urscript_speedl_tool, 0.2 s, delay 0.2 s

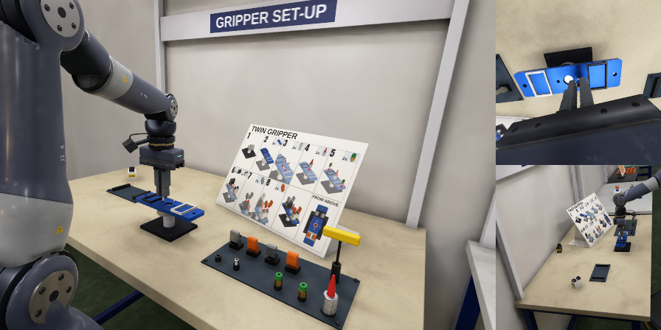R -216 270 691, 0 100 0, -91 0 41, 8. Base. Camera 373, 1 26 97, 100 -5 0

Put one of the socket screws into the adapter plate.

speedl(in_tool([0.002, 0.000, 0.004, 0.00, 0.00, 0.00]), a=5)
rq_move(255)
set_base([0.000, 0.000, 0.00])
